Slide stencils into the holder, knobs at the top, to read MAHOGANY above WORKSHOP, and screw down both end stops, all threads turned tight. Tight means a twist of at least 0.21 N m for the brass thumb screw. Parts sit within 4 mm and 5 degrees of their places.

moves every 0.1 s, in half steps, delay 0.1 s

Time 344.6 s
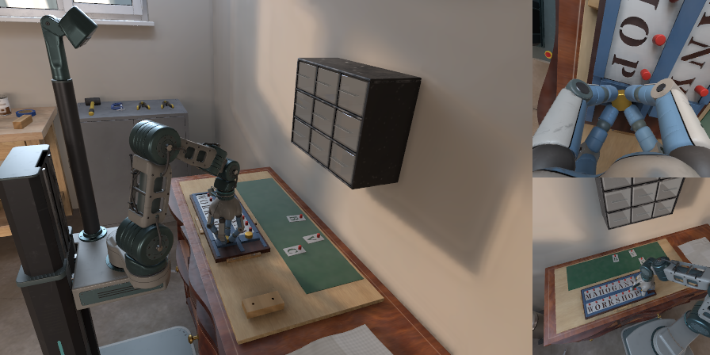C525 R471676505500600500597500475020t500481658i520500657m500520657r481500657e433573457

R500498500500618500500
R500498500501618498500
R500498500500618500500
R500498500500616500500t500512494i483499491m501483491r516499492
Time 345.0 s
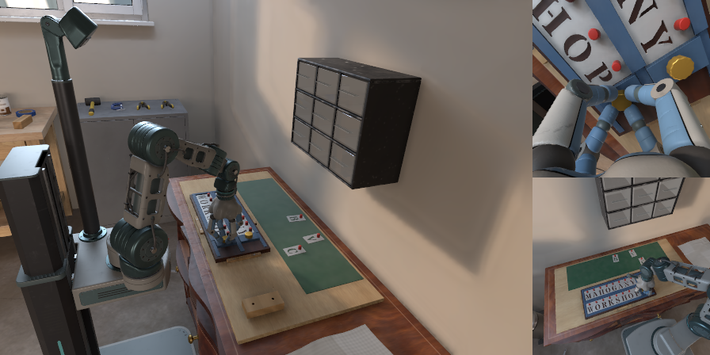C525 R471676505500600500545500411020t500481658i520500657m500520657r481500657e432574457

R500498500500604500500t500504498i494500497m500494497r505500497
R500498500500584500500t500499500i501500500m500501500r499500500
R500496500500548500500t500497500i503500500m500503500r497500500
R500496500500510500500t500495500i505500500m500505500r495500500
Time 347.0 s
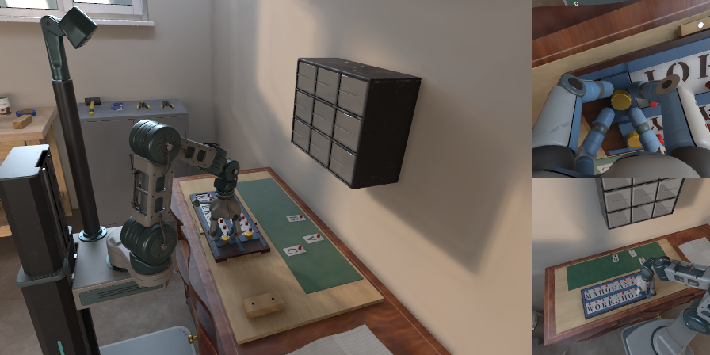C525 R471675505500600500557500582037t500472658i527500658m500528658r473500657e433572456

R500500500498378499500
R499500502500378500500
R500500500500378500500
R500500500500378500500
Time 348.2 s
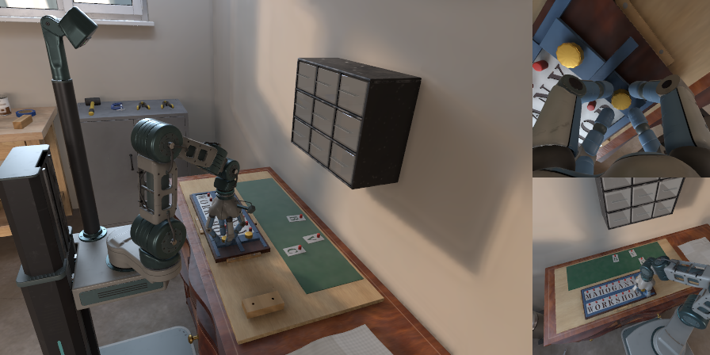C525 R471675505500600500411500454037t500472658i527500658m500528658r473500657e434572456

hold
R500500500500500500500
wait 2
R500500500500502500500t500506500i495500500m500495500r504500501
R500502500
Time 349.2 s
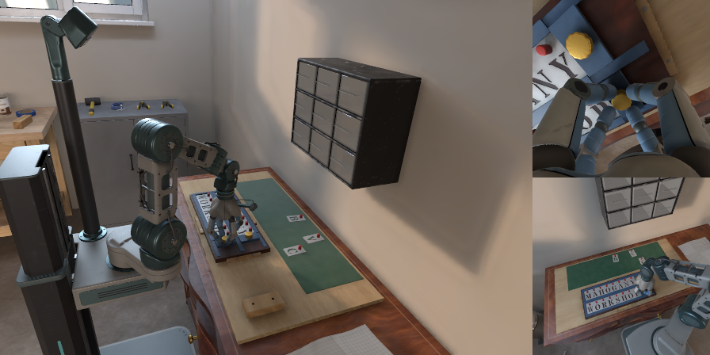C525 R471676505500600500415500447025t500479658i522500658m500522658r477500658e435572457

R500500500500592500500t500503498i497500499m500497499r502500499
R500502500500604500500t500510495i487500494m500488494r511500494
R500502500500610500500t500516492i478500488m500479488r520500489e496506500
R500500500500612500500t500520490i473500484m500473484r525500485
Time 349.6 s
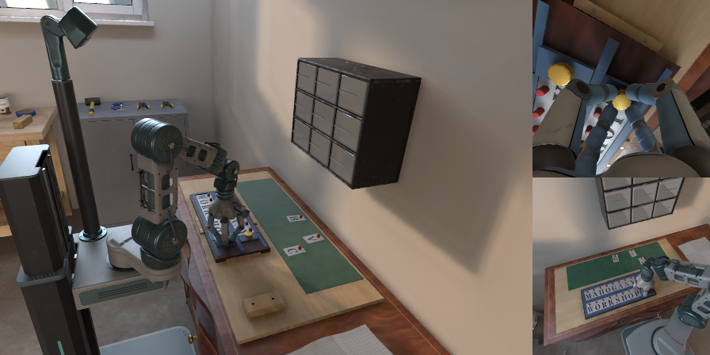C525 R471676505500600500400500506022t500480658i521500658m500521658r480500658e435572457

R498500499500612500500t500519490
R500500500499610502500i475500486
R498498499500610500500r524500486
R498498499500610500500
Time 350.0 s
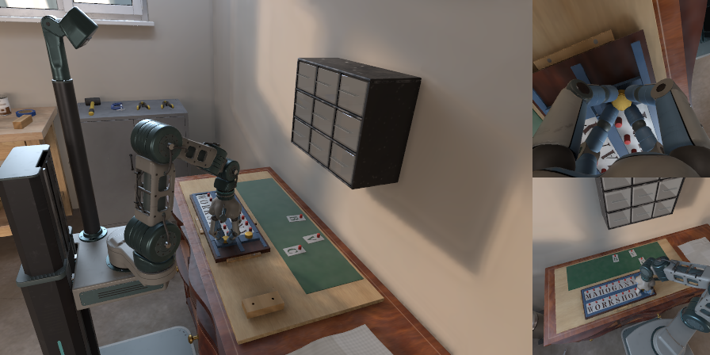C525 R472676505500600500435500576020t500481658i520500657m500520658r481500657e434572457

R498498499500610500500
R500498500500610500500
R499498502500610500500
R499498502502610501500
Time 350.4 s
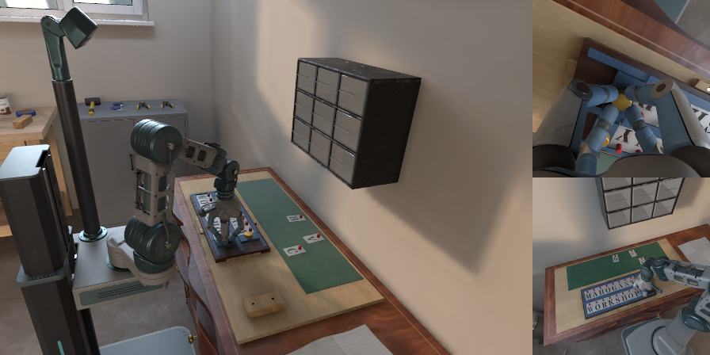C525 R472676505500600500510500600020t500481658i520500657m500520658r481500657e434572457

R499498502502610501500e492506499
R499498502500612500500
R499498502500612500500
R499498502500606500500
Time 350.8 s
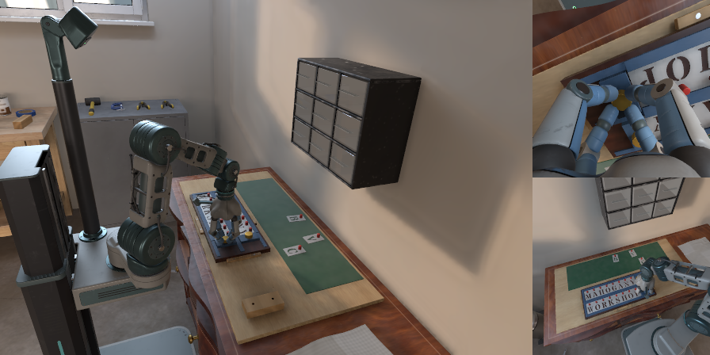C525 R471676505500600500579500562020t500481658i520500657m500520658r481500657e433573457

R499498502501582498500
R499498502500556500500
R499498502502544501500
R500498500502542501500
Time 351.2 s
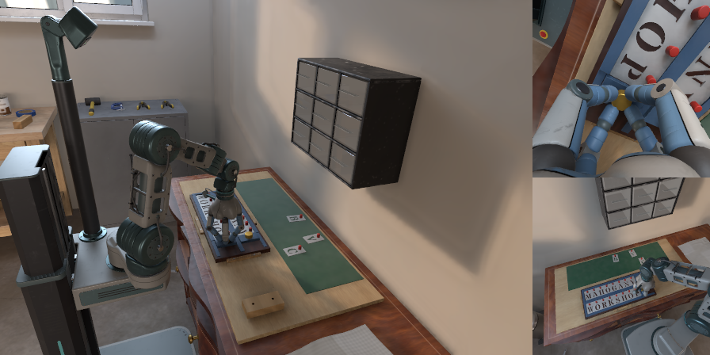C525 R471676505500600499600500505020t500481658i520500657m500520658r481500657e433573457

R500498500500540500500
R501498503500540500500
R499498502500542500500
R500498500501540498500
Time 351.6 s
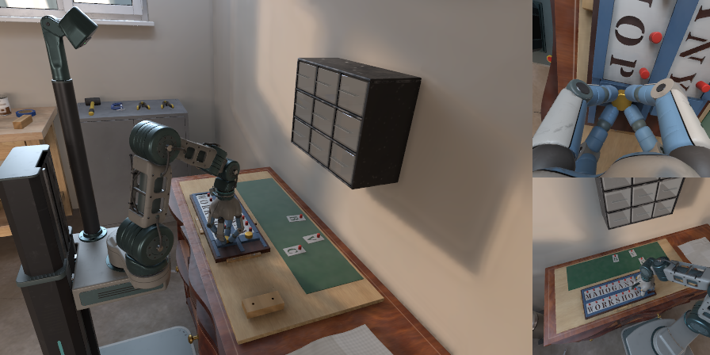C525 R471676505500600500597500476020t500481658i520500657m500520658r481500657e433573457

R502498501500530500500
R502498501500520500500
R500500500500494500500
hold
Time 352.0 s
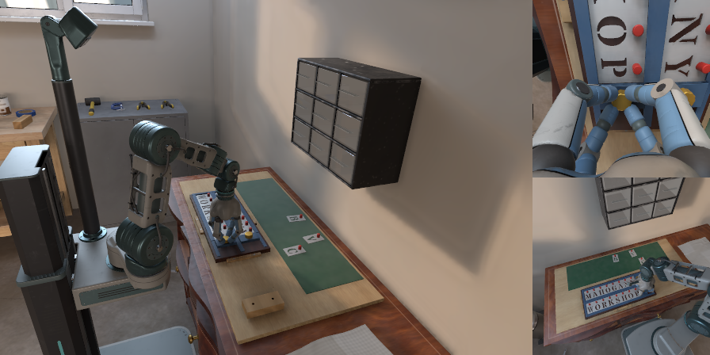C525 R471676505500600500589500455020t500481658i520500657m500520658r481500657e433573457

hold
hold
hold
R500500500500510500500i474500485m501473484
R500500500500520500500
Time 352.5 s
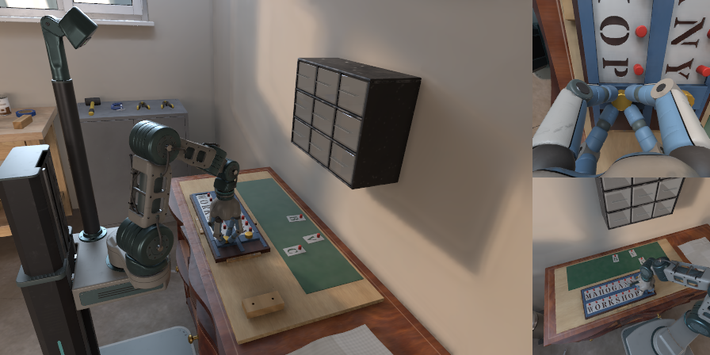C525 R471676505500600500592500460020t500481658i520500657m500520658r481500657e433573457

R500500500500526500500m501472483r525500485
R500500500500526500500
R500500500500516500500
hold
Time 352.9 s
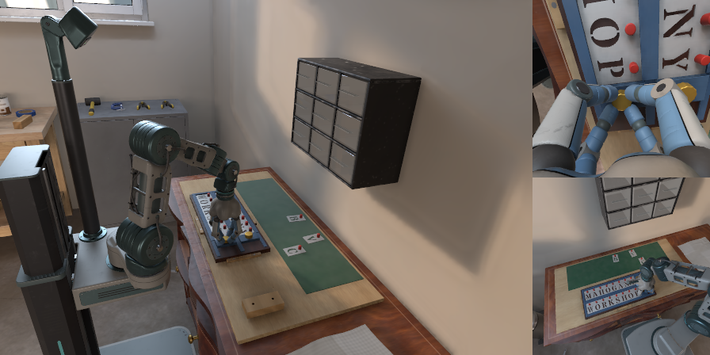C525 R471676505500600500584500446020t500481658i520500657m500520658r481500657e433573457

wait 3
Rt500510496i486500494m501485493r513500494
Rt500501500i499500500m500501500r499500500
Rt500498500i502500500m500502500r498500500
Rt500496500i504500500m500504500r496500500
Rt500492499i507500499m500506499r493500499
Rt500492499i507500499m500506499r493500500
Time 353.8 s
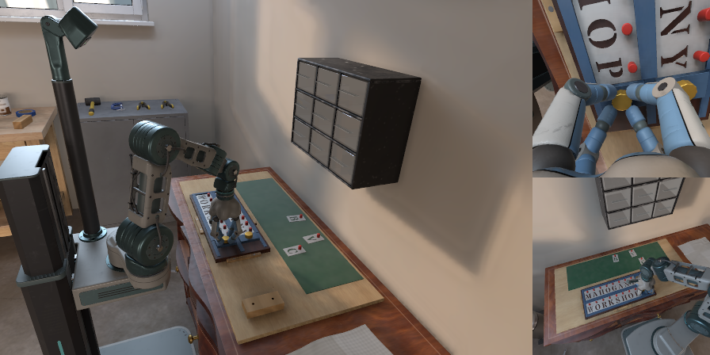C525 R471676505500600500583500444027t500478658i524500658m500523658r478500657e433573457

Rt500496500i503500500m500504500r496500501
Rm500501500r499500500
R500488500
R500468500
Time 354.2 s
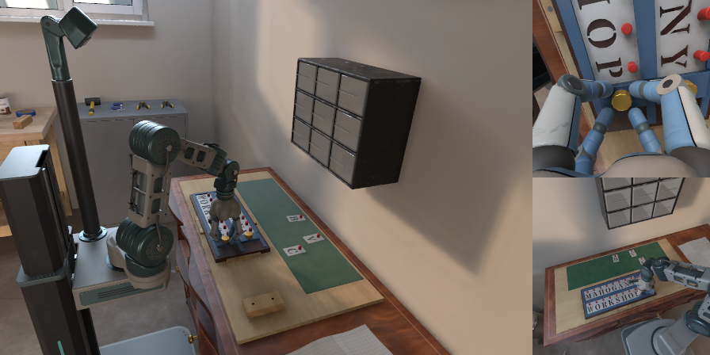C525 R471676505500600500583500444037t500472658i528500658m500528657r473500657e433573457

R499448482
R499434454
R500436420
R499452392
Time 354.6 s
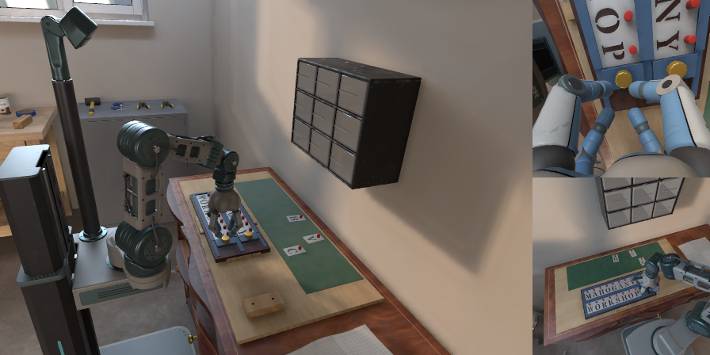C525 R471664499500600500583500444036t500472658i528500658m500528657r473500657e428572450

R498466374t500489500i512500500m500512500r488500501
R498472367t500488500
R498474374r489500500
R498476384
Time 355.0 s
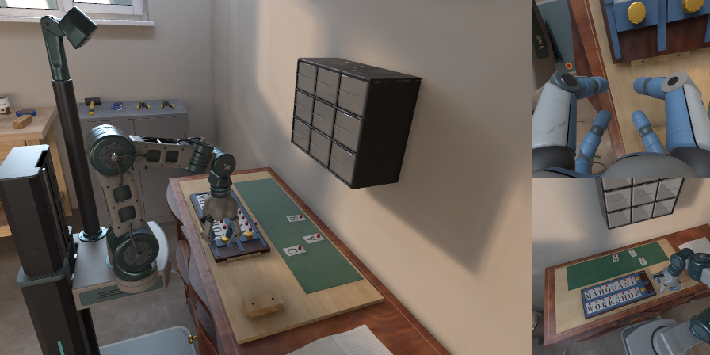C525 R471657472500600501583500444056t500462658i537500658m500537658r464500658e412572438

R499480407498500499500
R500486433
R501492461
R501496483
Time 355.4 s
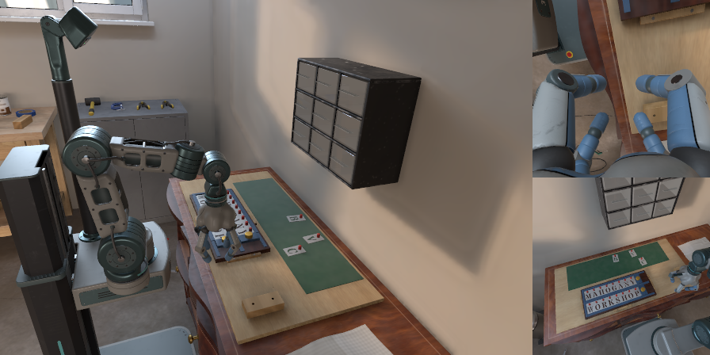C525 R470653455501600501583500444060t500460658i540500658m500540657r460500657e402572436

hold
hold
hold
hold
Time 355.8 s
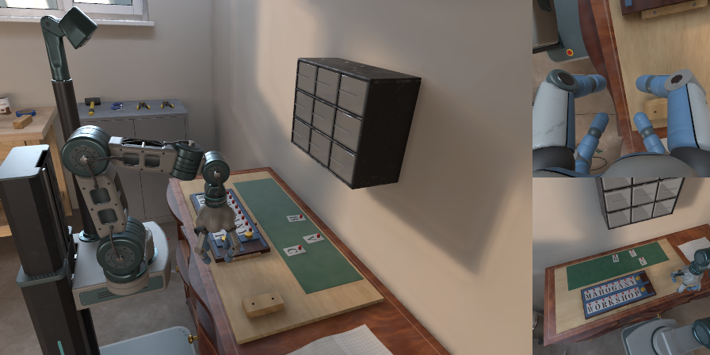C525 R470653454500600500583500444060t500460658i540500658m500540657r460500657e402572436

hold
hold
hold
hold
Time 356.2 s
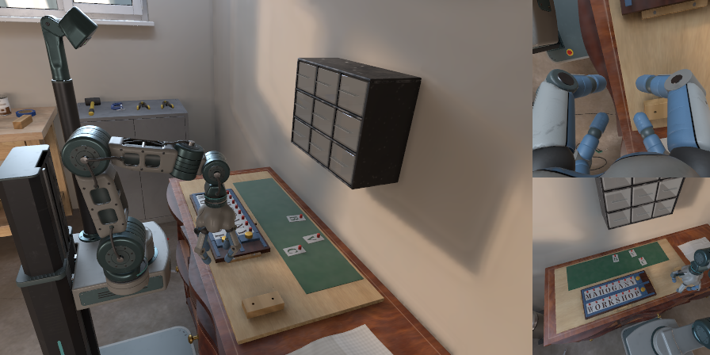C525 R470653454500600500583500444060t500460658i540500658m500540657r460500657e402572436

hold
hold
hold
hold
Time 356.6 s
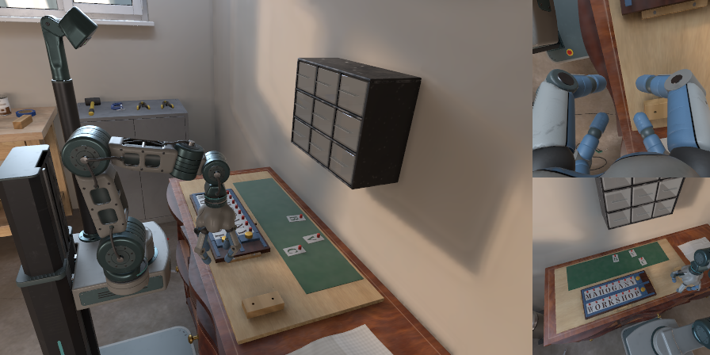C525 R470653454500600500583500444060t500460658i540500658m500540657r460500657e402572436

done
